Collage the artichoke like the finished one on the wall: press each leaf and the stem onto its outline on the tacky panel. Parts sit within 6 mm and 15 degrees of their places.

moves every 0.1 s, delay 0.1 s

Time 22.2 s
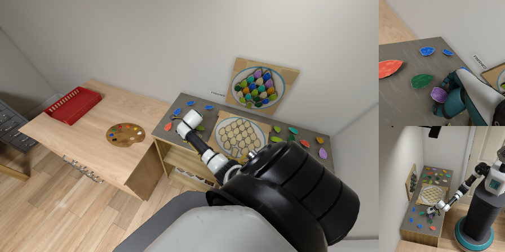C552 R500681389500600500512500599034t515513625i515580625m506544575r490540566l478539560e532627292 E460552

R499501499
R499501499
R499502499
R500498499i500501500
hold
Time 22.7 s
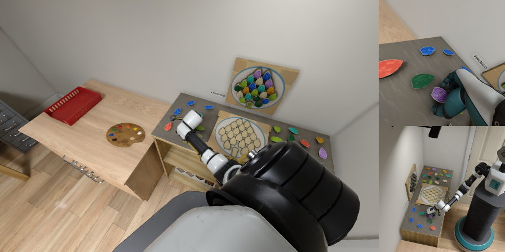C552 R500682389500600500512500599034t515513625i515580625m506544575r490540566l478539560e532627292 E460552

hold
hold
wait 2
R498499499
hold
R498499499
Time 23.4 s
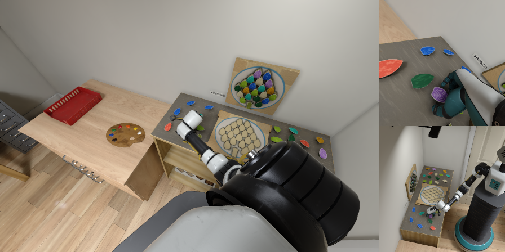C552 R500682389500600500512500599034t515513625i515581625m506544575r490540566l478539560e532627292 E460552

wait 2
Rt500512500i500488500
hold
Rt500504500i500495500
Rt500506499i500495499m500500498r500500498l501500498
R500495499m500500497r500500497l501500497
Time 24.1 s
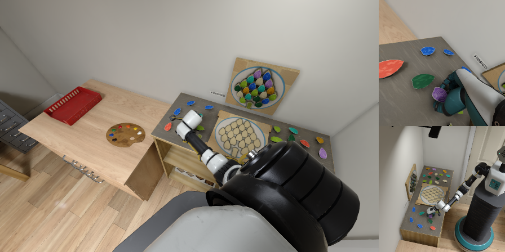C552 R500682389500600500512500599021t515521625i515572625m506543574r490540566l478539560e531627292 E460552

R500485499m500500497
R503472500500497499500i501496499m500500497r500500497l500500497
R509462501500493499500t501504499m500500497r500500497
R520462502500486500500m500500497l500501498
R532470502500477500500t500504499i500497500r500501498
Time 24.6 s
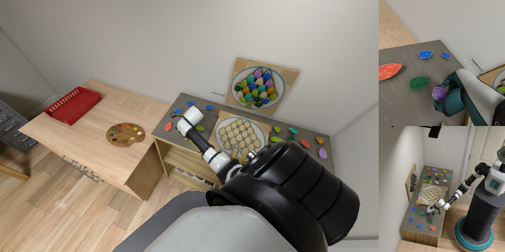C552 R502671389500600500506500600018t515523624i516570625m506543569r490540561l479539556e540625293 E460552

R544482503500469500500
R551491504500465500500
R553496504500466501500
R550498504500470501500
R548498504500473501500
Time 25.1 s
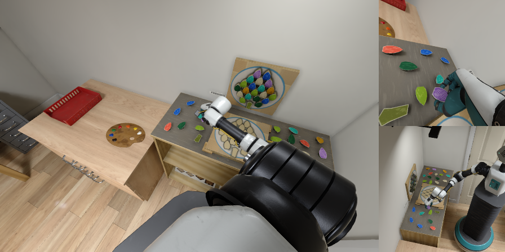C552 R523666391500600500456500590017t515524624i515570625m506543568r490541560l478540555e575604300 E460552

R547497504500477500500
R546497504500480500500i500496500m500501499l500500499
R544498504500482500500
R547499504500483500500t501504500
R552500505500484500500i501495499
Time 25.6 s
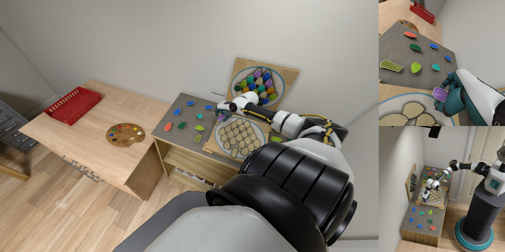C552 R546666393500600501427500569017t515524624i515569625m506544567r490541560l478540554e586583308 E460552

R554500505500486500500t501505500
R550503504500488501500
R541506502500492501500
R525507499499495500500
R511505498
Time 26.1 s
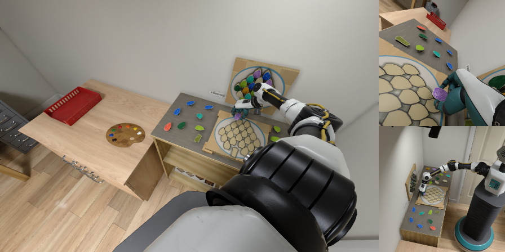C552 R570668396499600501416499554016t516525624i516568625m506544567r490541560l478540554e579585314 E460552

hold
hold
hold
hold
hold
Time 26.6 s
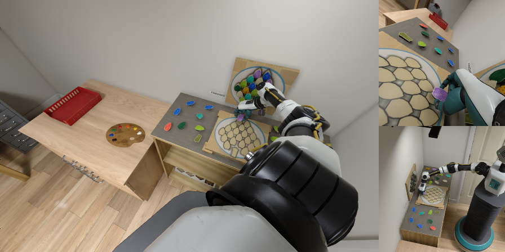C552 R572669396500600500415500553015t516526624i516568625m506544567r490541560l478540554e577587315 E460552

R498497497
R498497496
hold
hold
hold
R499504499
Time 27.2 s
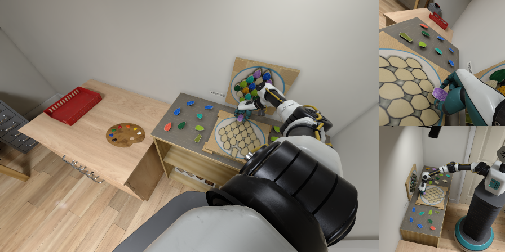C552 R572669396500600500415500553015t516526624i516568625m506544567r490541560l478540554e578586314 E460552

R500512499501499500500t500504499i500496499m500500501
R499516498l501500501
R498513498500500500500t500503499
R497507497t500504499i500495499
hold
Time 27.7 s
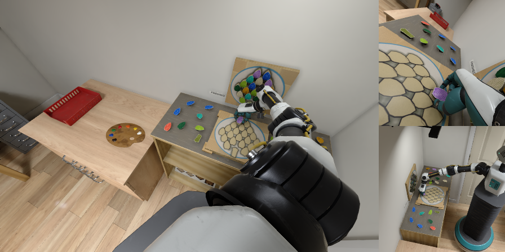C552 R572675396500600500415499552015t516526624i515568625m506544568r490541560l479540555e569591319 E460552

hold
hold
hold
hold
R498496497
hold
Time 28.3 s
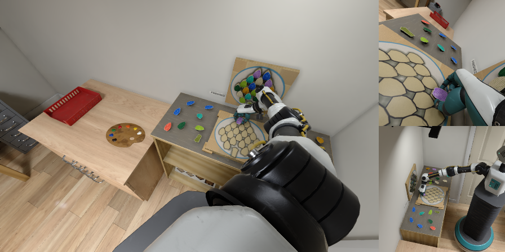C552 R572676396500600500415500552014t515526624i515567625m506544568r490541560l479540555e570591319 E460552

hold
R498496497
hold
hold
Rt500502500i500498500
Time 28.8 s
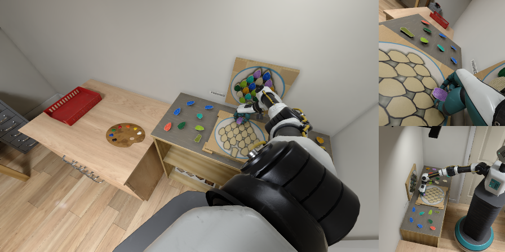C552 R572676396500600500415500552014t515526624i515567625m506544568r490541560l479540555e570591318 E460552

Rt500499500i500500501
Rt500498500i500502500
Rt500496500i500504500
Rt500493500i500506499m500500502r500500501l500500501
Ri500505500r500499503l500499502
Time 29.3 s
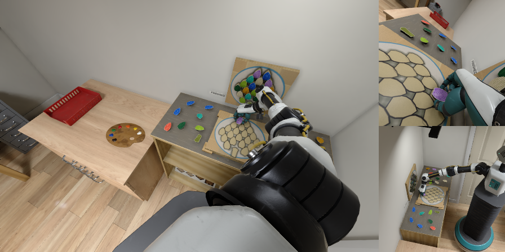C552 R572676396500600500415500552019t515523624i515571625m506544568r490541560l479540555e570591318 E460552

Rm500499505r500499504l500499504
Rr500499504l501499503
R498496497i500501500m500500504r500500502l500500502
R498494497r500500502l500500501
R499491497l500500501
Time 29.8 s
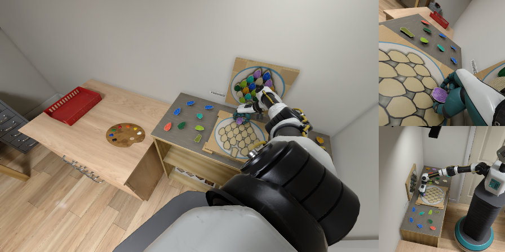C552 R572676396500600500415500552026t515518624i515575625m506543574r490540565l479539559e571591318 E460552

R499486498
R495481499501500500500
R487475500502499499500
R472476503504498497500
R456481506506497496500
